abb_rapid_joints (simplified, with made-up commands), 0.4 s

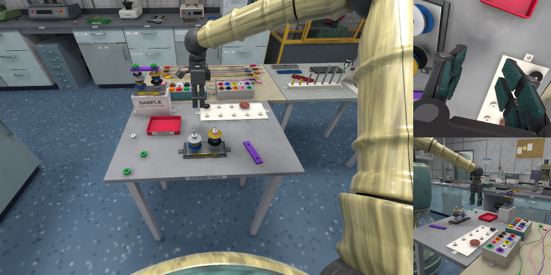R joints 131 28 40 92 -52 -66 -37, 807 -185 167, 0 0 -100, 97 -23 0, 53. Torso joints 522. Camera 130 -24 596, 70 -20 -68, -28 -96 0
MoveAbsJ [130.7,28.4,39.8,92.4,-52.2,-65.8,-37.2], v10, fine, tool0;
g_MoveTo 52.6;
Set_torso [521.8];

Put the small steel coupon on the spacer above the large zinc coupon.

MoveAbsJ [123.1,26.7,40.3,78.3,-51.9,-67.8,-45.8], v300, fine, tool0;
